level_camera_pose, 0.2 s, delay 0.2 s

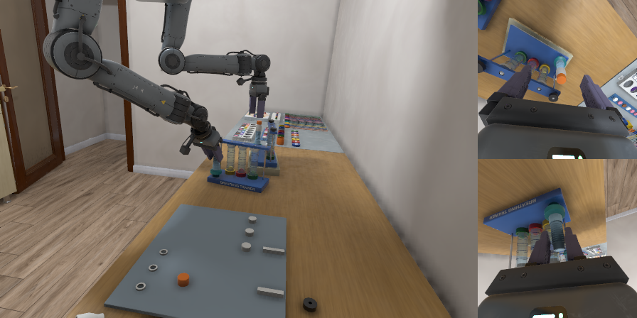R -65 328 1012, 31 80 52, -85 -1 52, 30. L 89 206 1291, 0 100 0, -28 0 96, 94. Base. Camera 428, 2 31 95, 100 -6 0
R484582503531580552415499552030 L522551573500600500472500596094 B500500500

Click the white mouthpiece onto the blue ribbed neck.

R481577489526585545416497555039
